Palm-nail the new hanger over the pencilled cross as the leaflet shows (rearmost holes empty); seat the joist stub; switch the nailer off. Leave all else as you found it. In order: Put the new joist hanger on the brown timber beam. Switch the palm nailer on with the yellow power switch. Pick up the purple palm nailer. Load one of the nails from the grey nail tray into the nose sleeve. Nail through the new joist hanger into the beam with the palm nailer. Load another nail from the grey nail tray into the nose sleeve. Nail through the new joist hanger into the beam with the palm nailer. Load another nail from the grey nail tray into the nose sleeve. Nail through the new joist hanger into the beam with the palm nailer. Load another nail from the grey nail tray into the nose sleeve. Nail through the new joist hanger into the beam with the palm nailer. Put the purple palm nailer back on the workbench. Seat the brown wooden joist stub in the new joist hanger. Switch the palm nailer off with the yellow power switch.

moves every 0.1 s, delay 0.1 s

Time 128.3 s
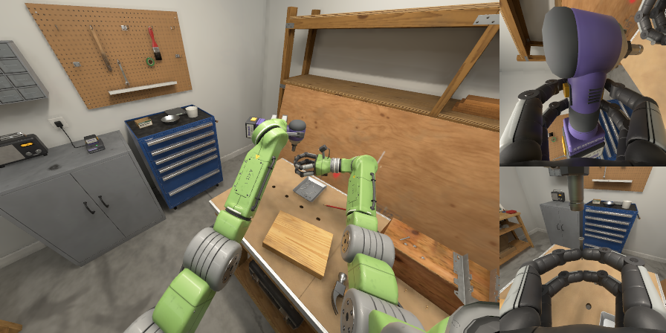C538 R550614400414528543544496590000t518492631i518506631m482506630r482494630e573607302 L530575405526534590494594466045t518537646i518476645m482475646r482531645e480593291

B478487487
B489493494
B495496497
B493492494
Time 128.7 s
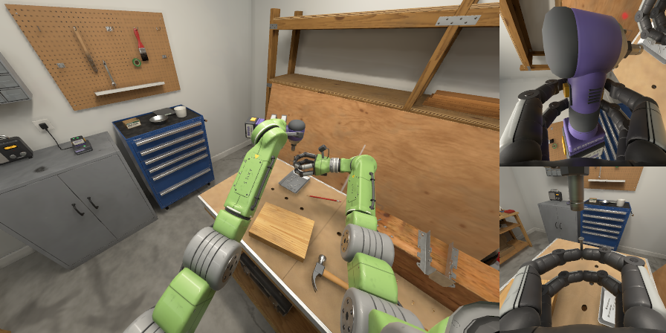C538 R549614401414528543544496590000t518492631i518506631m482506630r482494630e572606303 L529575406526534590494594466045t518537646i518476645m482475646r482531645e479593292

B485484489
B476475483
B468467478
B461460473
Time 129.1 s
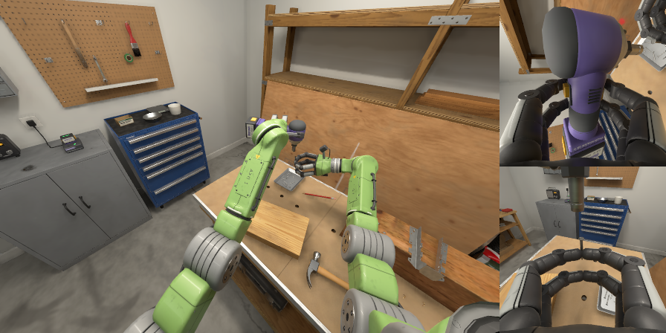C539 R551615398415529543544496590000t518492631i518506631m482506630r482494630e580606296 L531576404526535590494594465045t518537646i518476645m482475646r482531645e486593285

B457456470
B454453468
R496500500500500500500 B453453468
B454453468
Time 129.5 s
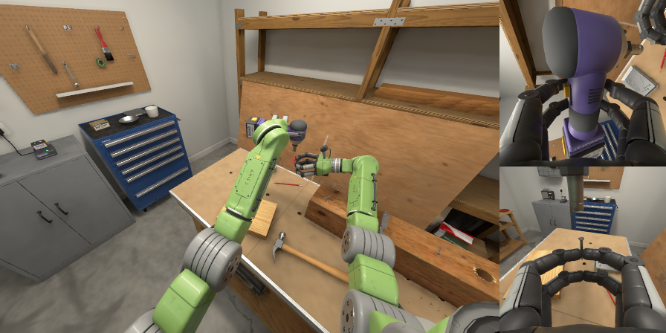C538 R550614399414528543544496590000t518492631i518506631m482506630r482494630e577607298 L530575404526534590493594466045t518537646i518476645m482475646r482531645e484593288

B456455469
B459457471
B463462474
B469468478
